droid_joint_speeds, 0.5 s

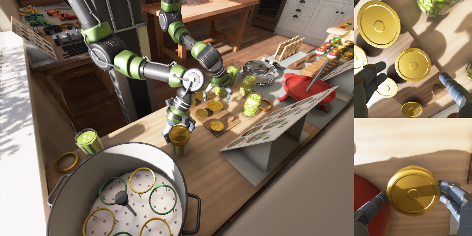R joints -27 10 82 -36 -110 -67, 474 -89 120, 0 1 -100, 6 100 1, 83, tips 0 -51 144, 12 50 146, -12 50 146. L joints -8 -18 103 -34 -62 -120, 390 232 78, 0 0 -100, 75 67 0, 95, tips 0 57 145, 12 -56 147, -12 -55 147. Torso joints 792. Base. Camera 787 -332 641, -54 41 -73, 62 79 -2

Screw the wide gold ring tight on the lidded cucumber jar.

[-0.02, -0.04, 0.10, -0.06, 0.08, -0.17, 0.27, 0.000, -0.072, 0.006, 0.000, 0.058, 0.003, 0.000, 0.058, 0.003, 0.00, -0.01, 0.01, 0.00, 0.00, 0.00, 0.24, 0.000, 0.000, 0.000, 0.000, 0.000, 0.000, 0.000, 0.000, 0.000, 0.001, 0.000, 0.000, 0.000]
